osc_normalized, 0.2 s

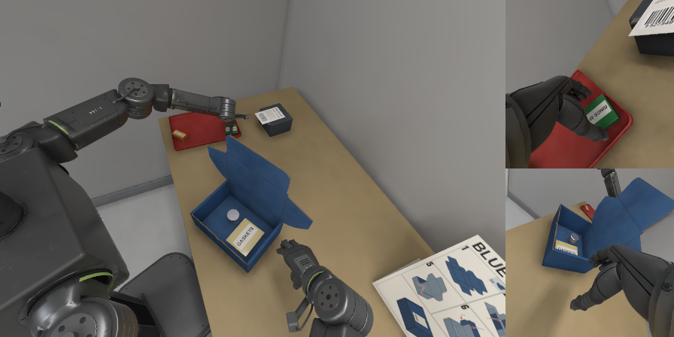R 403 -321 980, 2 7 -100, 35 94 7, 74, tips 13 -4 104, 18 83 106, 4 83 105, -11 83 102, -23 82 89. L 682 273 848, 0 0 -100, -57 -82 0, 70, tips 13 2 104, 18 -81 106, 3 -81 106, -10 -81 102, -23 -81 89. Base. Camera 242 -348 1571, 40 42 -81, 75 -66 2

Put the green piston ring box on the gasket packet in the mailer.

[0.000, 0.000, 0.000, 0.000, 0.000, 0.000, -0.83, 0.000, 0.000, 0.000, 0.000, 0.000, 0.000, 0.000, 0.000, 0.000, 0.000, 0.000, 0.000, 0.000, 0.000, 0.000, 0.001, -0.003, -0.051, 0.000, 0.000, 0.000, -0.73, 0.000, 0.000, 0.000, 0.000, 0.000, 0.000, 0.000, 0.000, 0.000, 0.000, 0.000, 0.000, 0.000, 0.000, 0.000, 0.000, 0.000, 0.000]
